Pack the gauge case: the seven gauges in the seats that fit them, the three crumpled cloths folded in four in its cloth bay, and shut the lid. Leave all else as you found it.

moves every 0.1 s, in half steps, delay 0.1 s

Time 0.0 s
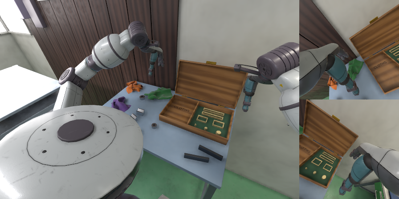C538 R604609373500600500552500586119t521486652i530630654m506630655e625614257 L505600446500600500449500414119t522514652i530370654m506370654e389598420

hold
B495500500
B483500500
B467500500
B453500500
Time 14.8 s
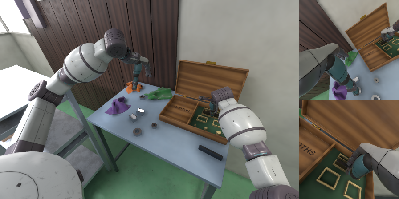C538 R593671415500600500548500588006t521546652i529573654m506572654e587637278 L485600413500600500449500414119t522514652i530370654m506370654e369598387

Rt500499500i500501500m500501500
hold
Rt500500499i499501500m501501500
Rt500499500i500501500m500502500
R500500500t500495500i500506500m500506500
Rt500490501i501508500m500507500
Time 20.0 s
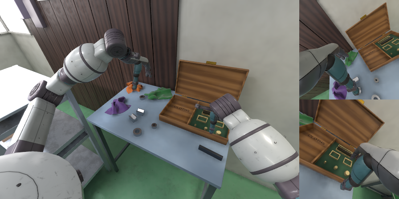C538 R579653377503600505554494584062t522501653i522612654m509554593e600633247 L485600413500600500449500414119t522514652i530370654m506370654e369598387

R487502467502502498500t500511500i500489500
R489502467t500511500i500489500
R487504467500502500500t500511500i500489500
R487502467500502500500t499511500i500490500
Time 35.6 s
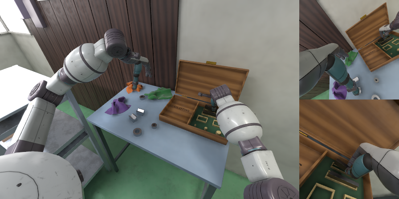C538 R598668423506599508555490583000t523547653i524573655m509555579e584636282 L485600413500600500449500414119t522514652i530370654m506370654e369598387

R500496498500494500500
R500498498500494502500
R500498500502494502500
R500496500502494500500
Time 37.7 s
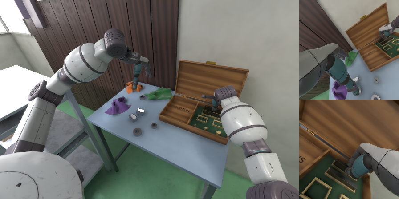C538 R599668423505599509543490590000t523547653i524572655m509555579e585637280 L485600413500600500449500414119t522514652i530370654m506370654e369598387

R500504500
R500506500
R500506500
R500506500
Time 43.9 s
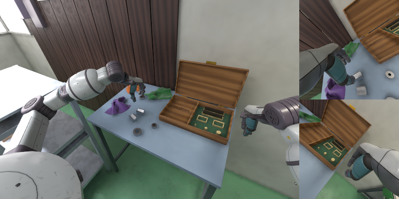C538 R600636347501600502532497595005t521540654i524577655m509554593e605625215 L473641430500600500448500415058t521481653i530402654m506403654e351618383

R505482421496496503500 L488534516
R505482421496496503500 L488538516
R502486429496496501500 L490534516
R502488443498496500500 L492528513
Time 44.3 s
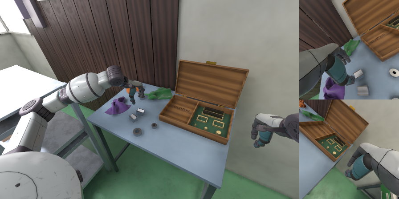C538 R601632331501600501530499595005t521540654i524577655m509554593e604623200 L470648433500600500448500415058t521481653i530402654m506403654e348620382

R503492463 L495516509
L495510505
R498500498498500502500
hold
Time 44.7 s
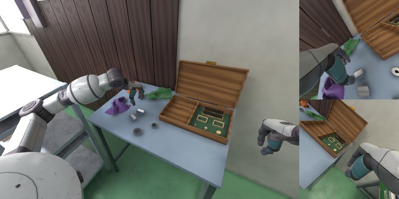C538 R602631326500600501529499596005t521540654i524577655m509554593e603622195 L470650434500600500448500415058t521481653i530402654m506403654e347621382

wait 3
R496498503
R494498503
hold
hold
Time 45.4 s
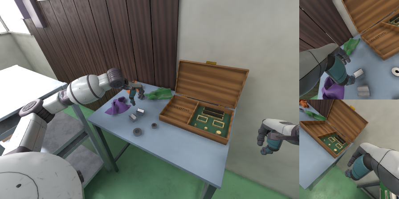C538 R601631326500600500529500596005t521540654i524577655m509554593e603622196 L470650434500600500448500415058t521481653i530402654m506403654e347621382

hold
L498510502t500497500i500503500m500503500
L500520500500498500500t500495500i500502500m500501500
L502534500500496500500t501490499i500505500m500502500
L504542499500496500500t500499500i500502500m500501500
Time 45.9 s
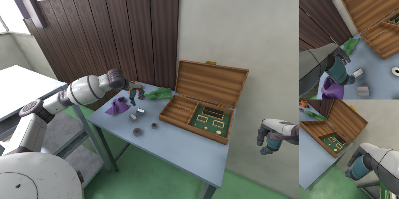C538 R601631326500600500529500596005t521540654i524577655m509554593e603622196 L470652434500600500448500414054t521479653i530404654m506404654e347622382

L504548501500496500500t500502500i500501500
L504548499500496500500e500510500
L504544499500496500500
L504544499500496500500
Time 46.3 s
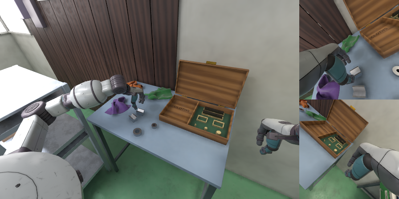C538 R601631326500600500529500596005t521540654i524577655m509554593e603623196 L471662434500600500451500413052t521478653i530406654m506405654e348626382

L504544499
L502544498
L500536500
L500528500
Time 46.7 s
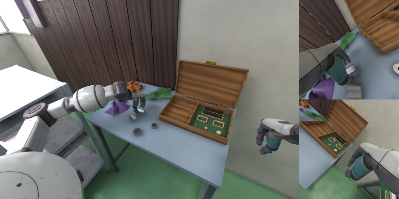C538 R601631326500600500529500596005t521540654i524577655m509554593e603623196 L472671434500600500452500412052t521478653i530406654m506405654e348629382

L500516500
hold
hold
hold
Lt500497500i500503500m500503500
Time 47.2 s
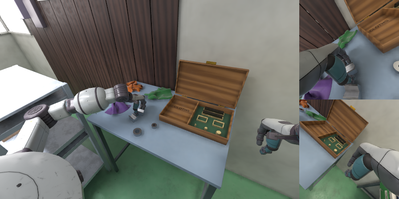C538 R601631326500600500529500596005t521540654i524577655m509554593e603623196 L472673434500600500452500412052t521478653i530406654m506405654e348630382

Lt500493500i500507500m500506500
Lt500490500i500510500m500509500
Lt500489500i500511500m500511500
Lt500490500i500501500m500511500
Lt500494500i500497500m499500500
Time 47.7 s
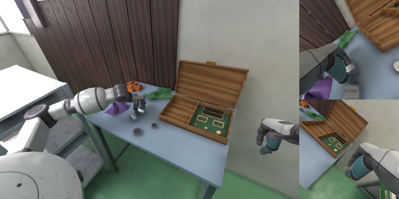C538 R601631326500600500529500596005t521540654i524577655m509554593e603623196 L472673434500600500452500412032t521468653i530416655m506415655e348630382

Lt501490497i500508498m500502498
Lt502478493i500518496m500507497
Lt503469488i500525492m501513495
Li500523493
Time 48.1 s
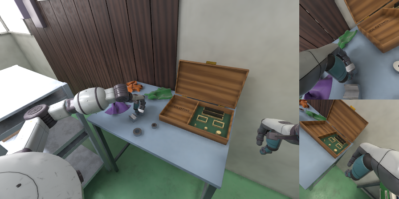C538 R601631326500600500529500596005t521540654i524577655m509554593e603623196 L472673434500600500452500412030t522466653i530416655m506416654e348630382

Lt503468489i499524493m500513496
hold
Lm500512496
hold
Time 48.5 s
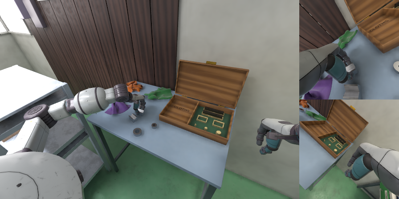C538 R601631326500600500529500596005t521540654i524577655m509554593e603623196 L472673434500600500452500412029t521466653i530417655m505417654e348630381

hold
L500482500
L500460500e500480502
L502432500e503470504
L508418497e511468507
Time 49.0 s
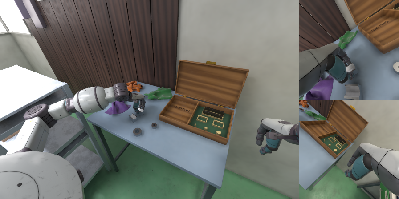C538 R601631327500600500529500596005t521540654i524577655m509554593e603622196 L472670434500600500453500412029t521466653i529417655m505417654e348629382

L521424493
L539442489
L558466482
L574482478
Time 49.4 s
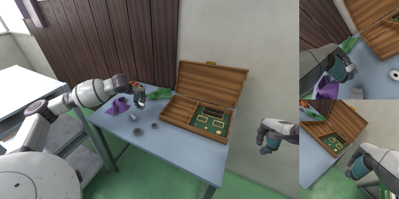C538 R601631326500600500529500596005t521540654i524577655m509554593e603622196 L476656433500600500453500412029t521466653i529417655m505417654e352623384

L583492474500502500500e572494522
L587496474e578492521
L587496472e575494518
L587496472e579498515
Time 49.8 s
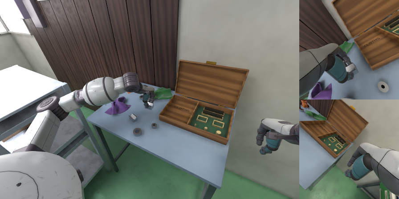C538 R601631326500600500529500596005t521540654i524577655m509554593e603622196 L492654428500600500452500412029t521466653i529417655m505417654e367622388

L587496472e581496513
L587498472500502500500e584498510
L587496474e582496507
L587496474e579496503
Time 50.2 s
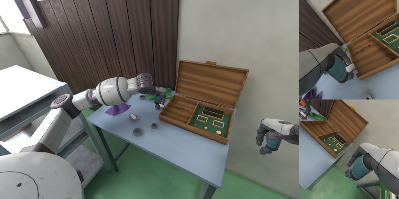C538 R601631326500600500529500596005t521540654i524577655m509554593e603622196 L512654422500600499451499413029t521466653i529417655m505417654e388622391

L587498472e581496501
L587498472e585494498
L587496472502502498500e580498495
L587496472e584496492
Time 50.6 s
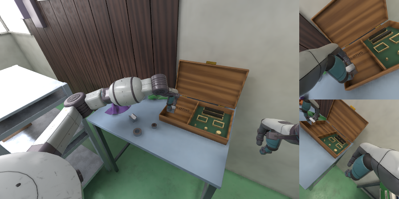C538 R601631326500600500529500596005t521540654i524577655m509554593e603622196 L528654417500600499451499413029t521466653i529417655m505417654e401621391

L587496472500502500500e583494488
L587498472e587490486
L587496472e584490482
L587498472502502498500e580498479
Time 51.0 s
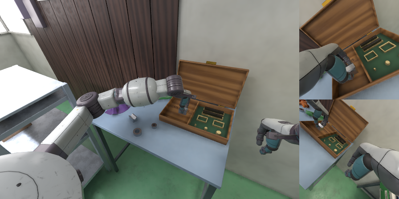C538 R601631326500600500529500596005t521540654i524577655m509554593e603623196 L548654411499600499450499413029t521466653i529417655m505417654e424619388

L587494474e584494476
L587496474e583492472
L587498472e582492468
L587496472e582490464
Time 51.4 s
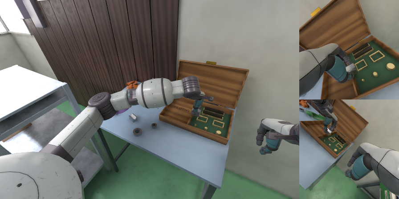C538 R601631326500600500529500596005t521540654i524577655m509554593e603622196 L567654405500600499449499414029t521466653i529417655m505417654e441618382

L585498472502502500500e583494460
L585498474e583494456
L585498474e580492452
L579506475e574492453
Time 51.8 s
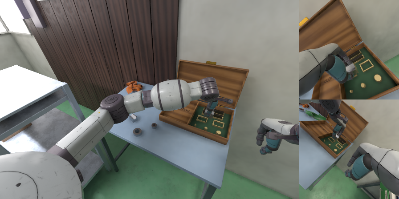C538 R601631326500600500529500596005t521540654i524577655m509554593e603622196 L584654400499600499448499414029t521466653i529417655m505417654e459617373

L560526480
L537546489t502467488i500523492
L514554498
L502544502
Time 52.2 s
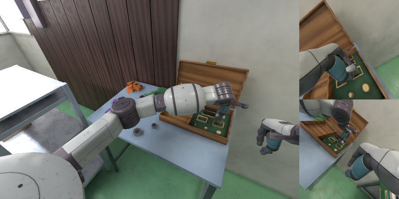C538 R601631326500600500529500596005t521540654i524577655m509554593e603623196 L596661396499600500448499414029t521466653i530417655m505417654e467620368

L498526500
hold
hold
hold
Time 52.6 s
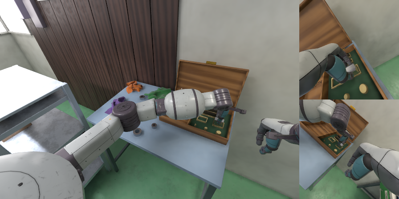C538 R601631326500600500529500596005t521540654i524577655m509554593e603623196 L596666397500600500448500414029t521466653i530418655m505417654e466622368

hold
L502498502
L502500502
L502502502500498500500
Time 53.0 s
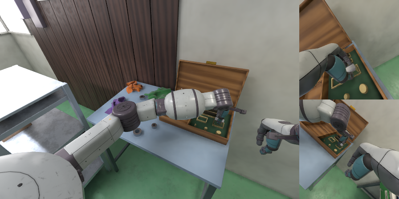C538 R601631326500600500529500596005t521540654i524577655m509554593e603623196 L596666397500600500448500414029t521466653i530418655m505417654e467622368

L500504500
L500504500
L500506500
L500508500
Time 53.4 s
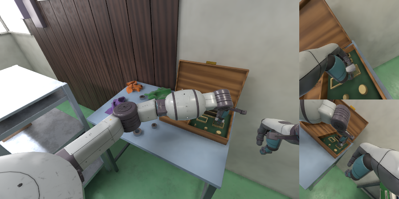C538 R601631326500600500529500596005t521540654i524577655m509554593e603623196 L596667397500600500449500414029t521466653i530418655m506417654e467623367

L500508498
L500504498
L500504498
L500504498
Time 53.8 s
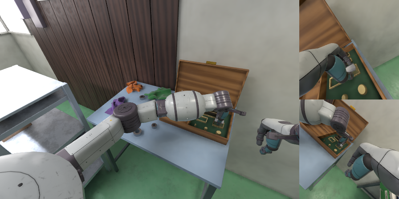C538 R601631326500600500529500596005t521540654i524577655m509554593e603623196 L596669397500600500449500414029t521466653i530418655m506417654e467624367

L500508500
L500510500
L500498500
hold
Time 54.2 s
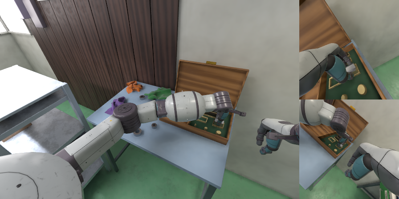C538 R601631326500600500529500596005t521540654i524577655m509554593e603623196 L596669397500600501449501414029t521466653i530418655m506417654e467624367

hold
hold
hold
hold
L498500500t503473491i499518494m501509497
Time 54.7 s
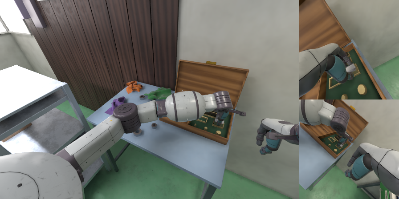C538 R601631326500600500529500596005t521540654i524577655m509554593e603623196 L596669397500600500449500414029t521467653i530418655m506417654e467624367

Lt501489497i500507498m500503499
Lt500501500i501500500m499500500
Li500499500m500499500
hold
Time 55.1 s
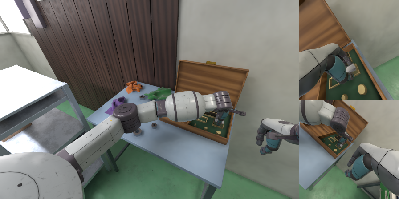C538 R601631326500600500529500596005t521540654i524577655m509554593e603623196 L596669397500600500449500414033t521469653i530416655m506415654e467624367

Lt499500500i500499500m500499500
Lt500502500i500498500m500498500
Lt500507500i500494500m500493500
hold
Lt500503500i500497500m500496500
Lm500501500
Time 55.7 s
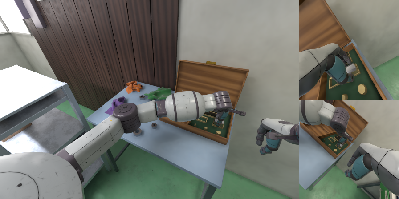C538 R601631326500600500529500596005t521540654i524577655m509554593e603623196 L596669397500600500449500414045t521475653i530410655m506409654e467624367

hold
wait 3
L500498500
L500494500
hold
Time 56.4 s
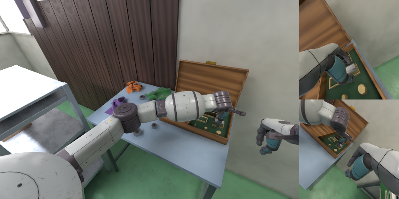C538 R601631326500600500529500596005t521540654i524577655m509554593e603623196 L596669397500600500449500414044t521474653i530410655m506410654e467624367

L500496500
hold
hold
L500482498
L498462498500502500500
